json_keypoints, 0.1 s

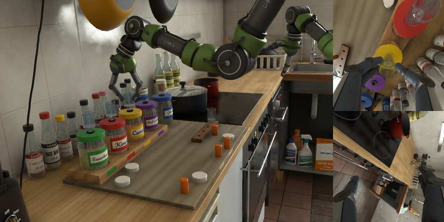R 352 -423 229, 61 -44 -65, 53 -38 76, 126, tips 0 -75 146, 12 74 147, -12 74 147. L 650 285 196, -4 -3 -100, 84 54 -5, 25, tips 0 21 144, 12 -20 146, -12 -22 146. Base. Camera -113 1100 460, 57 -77 -28, -81 -58 -6
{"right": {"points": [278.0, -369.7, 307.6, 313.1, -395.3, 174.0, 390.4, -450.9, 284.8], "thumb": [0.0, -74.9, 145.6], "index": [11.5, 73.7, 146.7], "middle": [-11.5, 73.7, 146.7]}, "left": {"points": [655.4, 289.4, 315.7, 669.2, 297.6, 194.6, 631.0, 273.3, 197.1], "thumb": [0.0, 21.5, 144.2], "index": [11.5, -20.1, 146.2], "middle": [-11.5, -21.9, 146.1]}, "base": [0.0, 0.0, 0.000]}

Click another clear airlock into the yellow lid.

{"right": {"points": [277.8, -369.6, 307.7, 312.9, -395.2, 174.1, 390.2, -450.8, 284.9], "index": [11.5, 73.6, 146.7], "middle": [-11.5, 73.6, 146.8]}, "left": {"points": [654.5, 288.9, 301.3, 661.9, 293.2, 180.7, 636.3, 276.9, 182.4], "thumb": [0.0, -9.3, 129.2], "index": [11.5, 7.3, 133.5], "middle": [-11.5, 6.7, 133.5]}}
